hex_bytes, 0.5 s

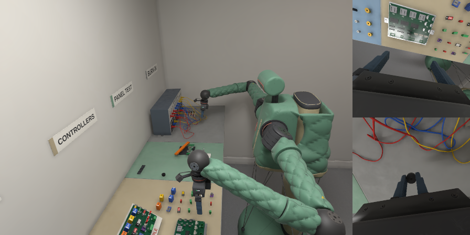R 161 860 1950, -17 98 3, 20 0 98, 23. L 37 732 749, 0 100 0, 21 0 98, 110. Base. Camera 987, -4 40 91, 100 10 0

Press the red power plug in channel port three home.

877BFDA18800800800FF28018057FD800800800000800800800
